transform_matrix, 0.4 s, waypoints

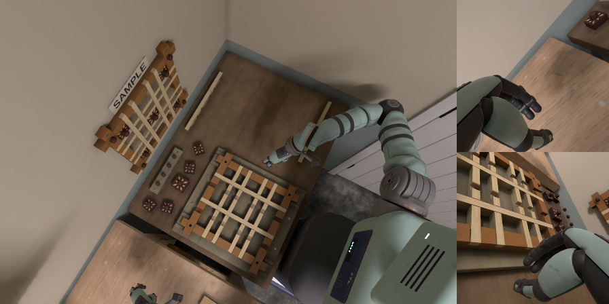R 380 -218 82, 2 0 -100, 70 72 1, 20, tips 13 23 105, 18 55 106, 3 56 106. L 546 358 110, 0 0 -100, -100 0 0, 25, tips 12 -20 104, 18 -58 105, 4 -58 105. Base. Camera 410 89 1091, 13 -25 -96, -88 -48 0
right matrix: -0.715 0.699 0.018 0.380 0.699 0.715 0.001 -0.218 -0.012 0.014 -1.000 0.082; gripper: 0.020; thumb: 0.013 0.023 0.105; index: 0.018 0.055 0.106; middle: 0.003 0.056 0.106
left matrix: -0.001 -1.000 -0.002 0.546 -1.000 0.001 -0.001 0.358 0.001 0.002 -1.000 0.110; gripper: 0.025; thumb: 0.012 -0.020 0.104; index: 0.018 -0.058 0.105; middle: 0.004 -0.058 0.105
base: 0.000 0.000 0.000

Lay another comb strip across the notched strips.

right matrix: -0.337 0.941 0.013 0.349 0.941 0.337 -0.002 -0.347 -0.006 0.011 -1.000 0.082; gripper: 0.021
left matrix: 0.000 -1.000 -0.002 0.546 -1.000 0.000 0.001 0.358 -0.001 0.002 -1.000 0.110; index: 0.017 -0.058 0.105
